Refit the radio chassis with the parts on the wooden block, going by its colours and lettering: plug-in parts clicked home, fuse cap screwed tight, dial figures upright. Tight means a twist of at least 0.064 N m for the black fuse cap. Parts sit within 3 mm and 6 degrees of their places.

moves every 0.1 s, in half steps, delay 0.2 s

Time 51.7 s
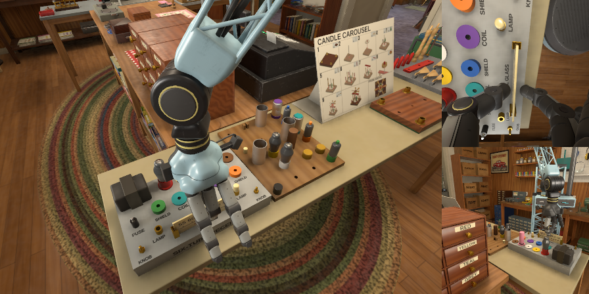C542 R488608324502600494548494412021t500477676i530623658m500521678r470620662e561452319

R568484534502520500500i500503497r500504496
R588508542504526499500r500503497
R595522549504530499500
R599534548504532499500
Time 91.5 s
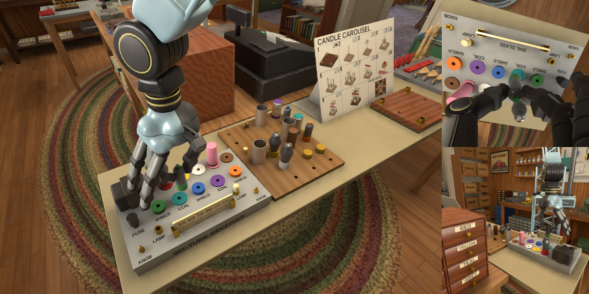C542 R466600335499600499422498437017t500479674i530599675m500519677r470599675e546450304

R456526484
R480522494
R496512499
hold
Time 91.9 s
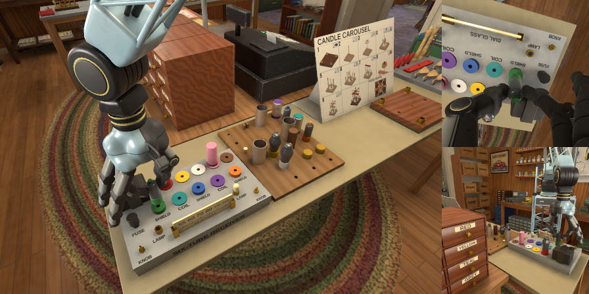C542 R457605332499600499422498437017t500479674i530599675m500519677r470599675e537455304

hold
R502498500500500502500
hold
hold
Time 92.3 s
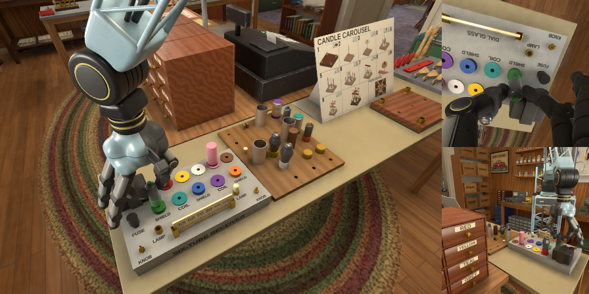C542 R457605332498600499422497437017t500479674i530599675m500519677r470599675e537455304

hold
R500502502498500500500
R502504502
R502508502
R500512500
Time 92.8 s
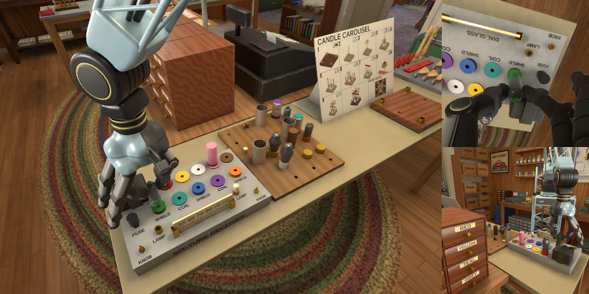C542 R458605332497600498422497437017t500479674i530599675m500519677r470599675e538456305

R500514500
R500514500
R500516500
R500518500
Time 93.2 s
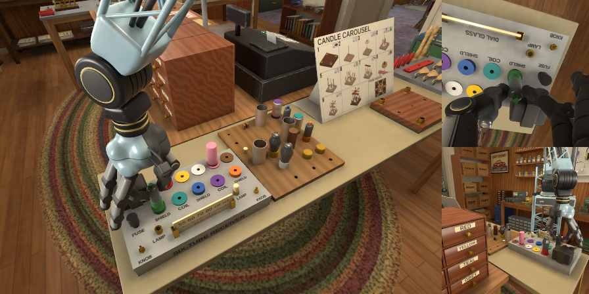C542 R458608332497600498422497437017t500479674i530599675m500519677r470599675e537457306

R500520500
R500526500
hold
hold
